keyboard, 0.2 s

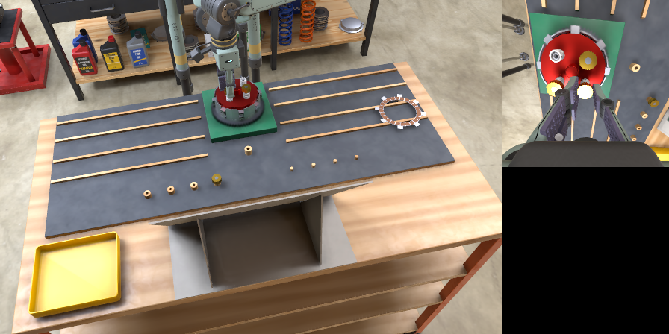R -83 785 880, 0 100 0, 28 0 -96, 23. Base. Camera 926, -2 79 61, 100 3 0

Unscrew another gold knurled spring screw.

> a1 q26 x11
